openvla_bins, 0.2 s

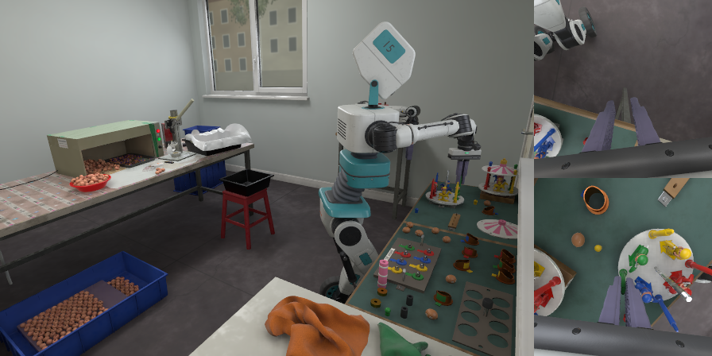R 957 17 1623, 5 95 32, -99 0 14, 8. L 816 -122 1888, 4 95 32, 17 -33 93, 29. Base. Camera 1448, -4 -94 -33

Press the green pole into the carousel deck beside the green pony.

128 128 128 128 128 128 0 128 128 128 128 128 128 57 128 128 128
